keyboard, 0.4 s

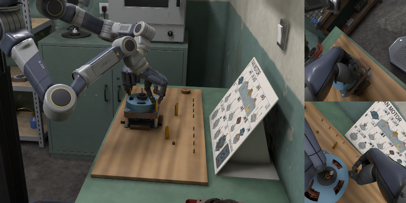R 22 518 1231, 0 100 0, 99 0 14, 0, tips 17 38 123, 16 58 125, 7 45 63, -10 43 56, -22 42 51. L -83 518 1343, 0 100 0, 38 0 93, 1, tips 17 -35 124, 16 -58 125, 6 -45 63, -10 -43 56, -22 -42 51. Base. Camera 643, 1 39 92, 100 -2 0

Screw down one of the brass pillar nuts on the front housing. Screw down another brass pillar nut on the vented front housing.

R> a1 w1 q27 z4 thumb 0 -9 1 index -1 9 2 L> q19 z3 thumb 2 6 1 index -1 -6 1
